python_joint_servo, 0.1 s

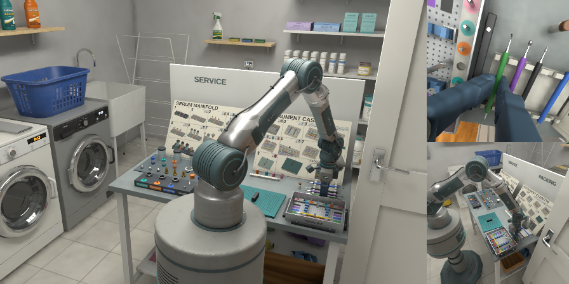R joints 0 51 96 3 29 57, 624 7 16, 6 3 -100, 86 50 7, 7. Torso joints 267. Base. Camera -596 -723 786, 59 71 -37, 77 -63 2
arm.servo_j([0.000, 0.894, 1.675, 0.059, 0.513, 0.993])
arm.gripper.move(0.007)
torso.move(0.267)
base.move(0.000, 0.000, 0.000)

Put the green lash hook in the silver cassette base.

arm.servo_j([-0.001, 0.882, 1.682, 0.056, 0.518, 0.996])
arm.gripper.move(0.005)
